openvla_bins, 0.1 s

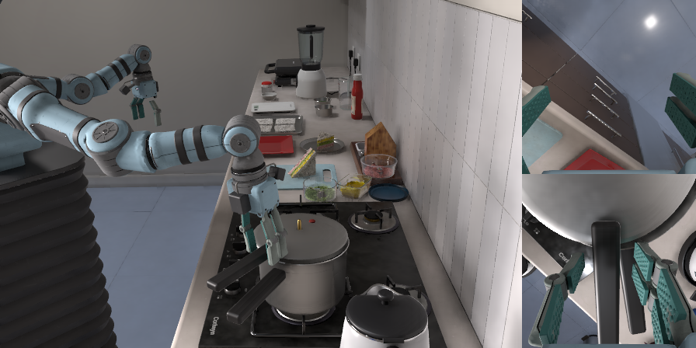R 5 140 1010, 16 89 42, 74 17 -65, 55. L -387 -178 1814, 4 93 38, -66 -26 70, 120. Camera 702, -4 -93 -38

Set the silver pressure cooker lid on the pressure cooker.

126 129 126 115 129 132 117 128 128 128 128 128 128 255
